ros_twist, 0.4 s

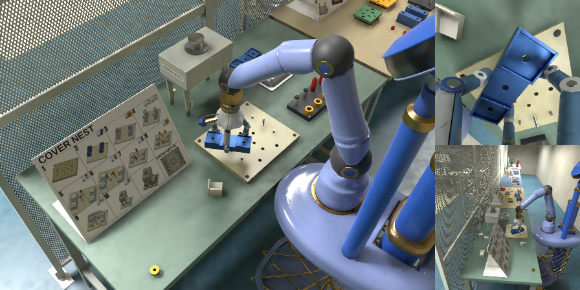R 430 66 93, 0 2 -100, 48 -88 -2, 75, tips 0 -35 149, 42 28 148, -42 28 148. Base. Camera -103 808 1146, 40 -51 -76, -79 -62 0

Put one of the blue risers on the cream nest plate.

twist: {linear: {x: -0.030, y: -0.268, z: 0.031}, angular: {x: -0.01, y: 0.00, z: -0.98}}
gripper: {position: 0.059}
thumb: {thumb_x: 0.000, thumb_y: 0.000, thumb_z: 0.000}
index: {index_x: 0.000, index_y: 0.000, index_z: 0.000}
middle: {middle_x: 0.000, middle_y: 0.000, middle_z: 0.000}
cmd_vel: {linear: {x: 0.000, y: 0.000}, angular: {z: 0.000}}
